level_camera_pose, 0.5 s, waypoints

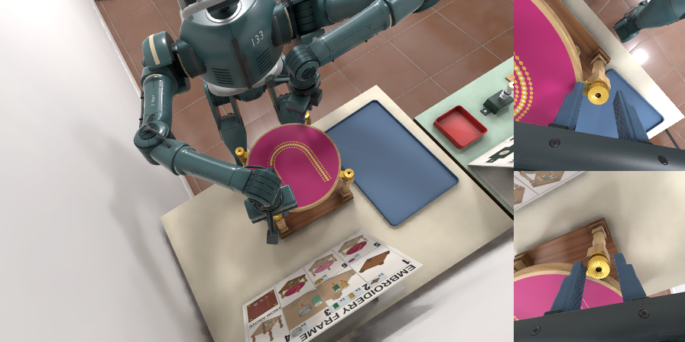R -96 781 205, 0 100 0, -95 0 -31, 36. L -6 775 496, -1 100 1, 46 0 89, 37. Base. Camera 982, -17 91 38, 98 18 0
R476695301500600500405500469036 L499694374499600501546500589037 B500500500

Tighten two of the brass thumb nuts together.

R476695301500600500440500420017 L499694374499600500488499599019
